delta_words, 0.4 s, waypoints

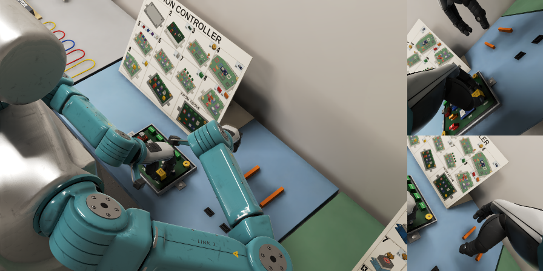R 59 991 724, 0 100 0, 49 0 87, 71, tips 15 4 124, 21 90 126, 4 89 125. L -95 1073 736, 1 100 3, -76 3 -65, 12, tips 15 -32 124, 21 -59 125, 4 -59 125. Base. Camera 1917, 1 78 63, 100 -1 0

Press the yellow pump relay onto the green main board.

R right 0 open 1t500500500i500500500m500500500 L left 1 down 2 cw 1 close 12t501483495i499511496m501506498
